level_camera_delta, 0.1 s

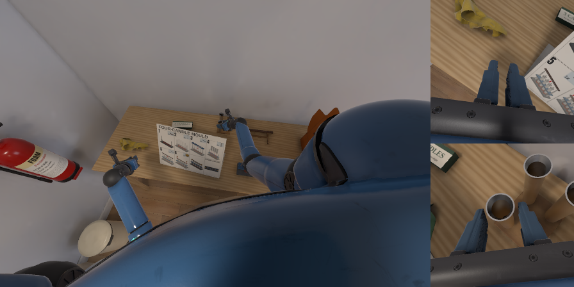R 42 839 636, -48 71 52, 74 0 67, 46. L -449 726 314, -21 71 67, 96 0 30, 16. Base. Camera 1739, 0 87 49, 100 0 0

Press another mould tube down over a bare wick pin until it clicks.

R499505501500500500500 L500500500 B500500500
